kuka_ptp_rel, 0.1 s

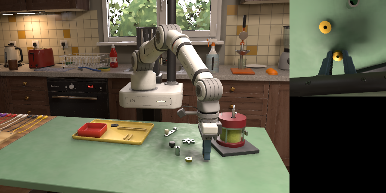R joints -27 65 57 0 59 -68, 694 326 20, 0 0 -100, -100 -10 0, 20. Torso joints 535. Base. Camera 1568 271 438, -96 -17 -24, -17 99 -2

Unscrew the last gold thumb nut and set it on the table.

PTP_REL {A1 -0.05, A2 0.16, A3 -0.03, A4 -0.01, A5 -0.09, A6 0.05}
GRIP(0.0)
